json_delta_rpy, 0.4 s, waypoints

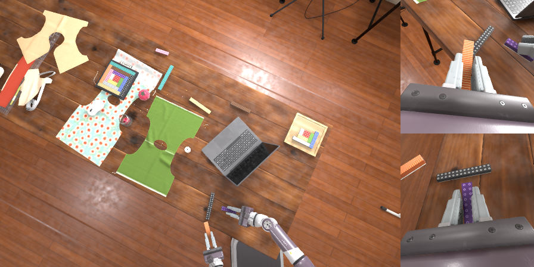R 525 289 917, 21 79 -57, 97 -26 0, 20. L 406 404 938, 82 20 -54, 24 -97 1, 20. Base. Camera 754 434 2226, 15 0 -99, -2 -100 -1

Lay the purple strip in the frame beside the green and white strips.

{"right": {"position": {"x": 0.8, "y": 0.0, "z": -0.5}, "rotation": {"roll": 0.0, "pitch": 0.1, "yaw": 0.0}, "grip": 0.00}, "left": {"position": {"x": 0.5, "y": 0.1, "z": -0.7}, "rotation": {"roll": 0.0, "pitch": 0.1, "yaw": 0.0}, "grip": 0.00}, "base": {"forward": 14.7, "left": -68.6, "turn_left": 5.9}}
